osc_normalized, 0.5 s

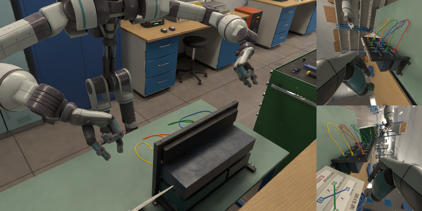R 671 -400 1125, 76 4 -64, 0 100 5, 12, tips 21 35 153, 23 81 155, 9 54 93. L 660 382 1119, 77 -2 -64, 0 100 -4, 12, tips 21 -35 153, 23 -82 155, 8 -55 93. Base. Camera 1205 -675 1710, -63 54 -57, 63 78 4

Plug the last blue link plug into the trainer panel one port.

[0.000, 0.000, 0.000, 0.000, 0.000, 0.000, 0.79, 0.000, 0.000, 0.000, 0.000, 0.000, 0.000, 0.000, 0.000, 0.000, 0.033, 0.093, 0.027, -0.005, 0.002, -0.002, 0.79, 0.000, 0.000, 0.000, 0.000, 0.000, 0.000, 0.000, 0.000, 0.000, 0.000, 0.000, 0.000]
